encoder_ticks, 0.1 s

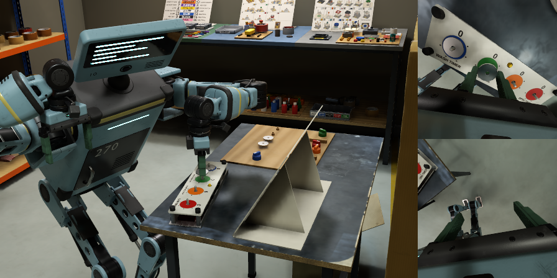R joints 160 69 -81 126 -53 115 -115, 337 -317 264, 0 -1 -100, 0 -100 1, 109. L joints 126 32 -81 122 -85 97 -42, 414 97 80, 0 -1 -100, 74 -67 0, 41. Torso joints 266. Base. Camera 1451 -956 776, -64 67 -37, 74 68 -4
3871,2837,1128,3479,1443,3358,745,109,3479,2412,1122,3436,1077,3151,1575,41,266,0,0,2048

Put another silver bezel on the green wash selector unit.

3873,2836,1130,3477,1445,3360,746,109,3486,2414,1109,3435,1076,3140,1573,31,265,0,0,2048
